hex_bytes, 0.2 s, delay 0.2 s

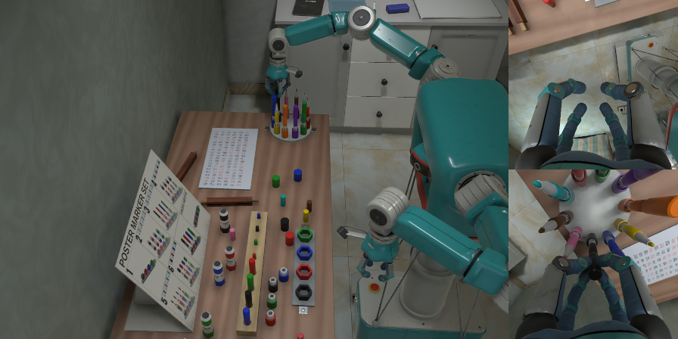R 46 1115 1617, -1 100 -3, -98 -2 -21, 11, tips 0 -12 122, 14 0 123, 0 12 122, -10 0 122. L 250 1022 738, 0 100 -1, -44 1 90, 31, tips 0 22 123, 22 0 123, 0 -22 123, -22 0 123. Base. Camera 1259, -3 68 73, 100 4 0

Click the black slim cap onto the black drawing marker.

82180A728800800800D768007DC8058318008078008278067D7800807800800800800800800C09800800800800800800800800800800800800800800800
